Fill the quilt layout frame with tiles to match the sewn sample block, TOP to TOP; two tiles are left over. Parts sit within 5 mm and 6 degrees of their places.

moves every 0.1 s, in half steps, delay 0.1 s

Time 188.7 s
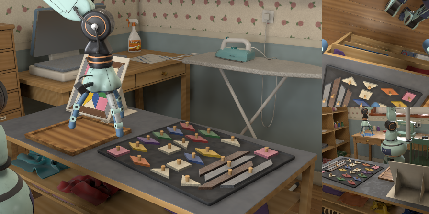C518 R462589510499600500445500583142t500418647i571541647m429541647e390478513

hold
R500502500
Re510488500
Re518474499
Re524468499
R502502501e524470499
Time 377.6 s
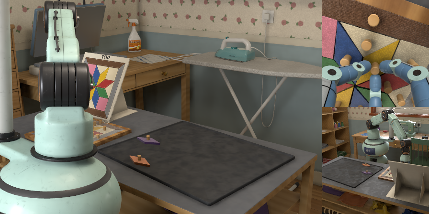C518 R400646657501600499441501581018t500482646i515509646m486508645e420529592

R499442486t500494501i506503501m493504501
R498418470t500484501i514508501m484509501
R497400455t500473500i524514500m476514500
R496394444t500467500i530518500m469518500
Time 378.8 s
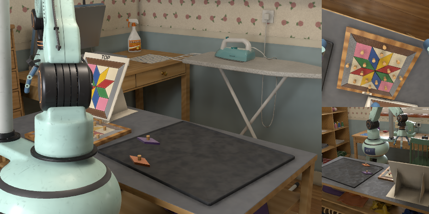C518 R398596628500600500441500581142t500416647i571541647m430541647e426488560

hold
R500500500
R500500500
hold
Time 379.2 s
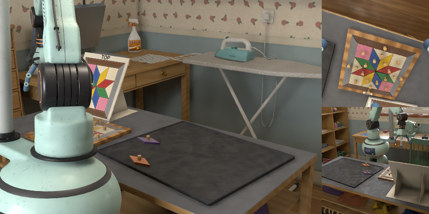C518 R398595627500600500441500581142t500418647i571541647m430541647e427486558

hold
hold
hold
hold
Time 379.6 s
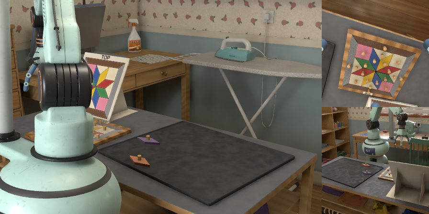C518 R398595627500600499441500581142t500418647i571541647m430541647e427487558

hold
hold
hold
hold
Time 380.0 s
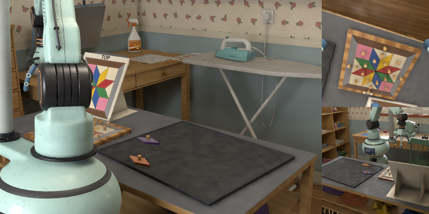C518 R398595627500600499441500581142t500418647i571541647m430541647e427487558

done
